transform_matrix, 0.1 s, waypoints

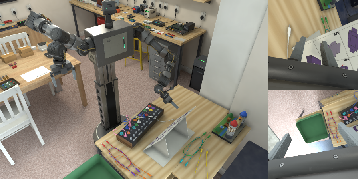R 372 -512 1387, 0 0 -100, 0 100 0, 110. L 635 230 955, 72 35 -60, 68 -52 51, 36. Base. Camera 1447 -766 2115, -64 46 -62, 59 81 -2
right matrix: -1.000 0.000 0.000 0.372 0.000 1.000 0.000 -0.512 0.000 0.000 -1.000 1.387; gripper: 0.110
left matrix: 0.137 0.685 0.716 0.635 0.779 -0.521 0.350 0.230 0.612 0.510 -0.605 0.955; gripper: 0.036
base: 0.000 0.000 0.000

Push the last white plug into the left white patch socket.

right matrix: -1.000 0.000 0.000 0.373 0.000 1.000 0.000 -0.512 0.000 0.000 -1.000 1.388
left matrix: 0.290 0.659 0.694 0.639 0.590 -0.694 0.413 0.262 0.753 0.289 -0.590 0.937
base: 0.000 0.000 0.001
